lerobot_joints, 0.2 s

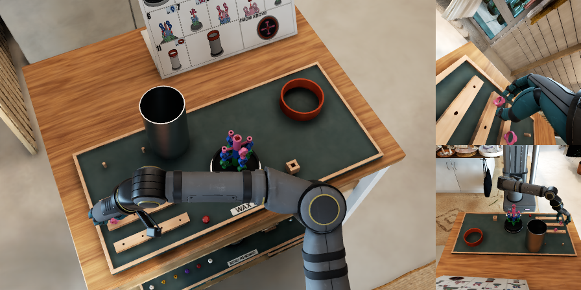R joints -152 -59 -84 92 -65 55 -12, 487 296 49, 20 -5 -98, 24 97 0, 27, tips 13 20 105, 20 59 106, 5 59 105. Torso joints 425. Base. Camera 103 209 968, 43 -19 -88, -41 -91 -1
{"j1.pos": -152.2, "j2.pos": -59.2, "j3.pos": -84.4, "j4.pos": 92.4, "j5.pos": -64.6, "j6.pos": 55.1, "j7.pos": -11.9, "grip.pos": 33, "thumb_x.pos": 12.6, "thumb_y.pos": 19.9, "thumb_z.pos": 104.7, "index_x.pos": 20.2, "index_y.pos": 59.0, "index_z.pos": 105.6, "middle_x.pos": 5.0, "middle_y.pos": 59.2, "middle_z.pos": 105.2, "t1.pos": 424.8, "forward.pos": 0.0, "left.pos": 0.0, "turn_left.pos": 0.0}

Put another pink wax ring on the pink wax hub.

{"j1.pos": -151.8, "j2.pos": -59.6, "j3.pos": -85.1, "j4.pos": 93.5, "j5.pos": -65.1, "j6.pos": 53.9, "j7.pos": -11.6, "grip.pos": 22, "thumb_x.pos": 12.6, "thumb_y.pos": 24.3, "thumb_z.pos": 104.7, "index_x.pos": 20.2, "index_y.pos": 54.6, "index_z.pos": 105.6, "middle_x.pos": 4.9, "middle_y.pos": 55.2, "middle_z.pos": 105.2, "t1.pos": 424.9, "forward.pos": 0.0, "left.pos": 0.1, "turn_left.pos": 0.0}
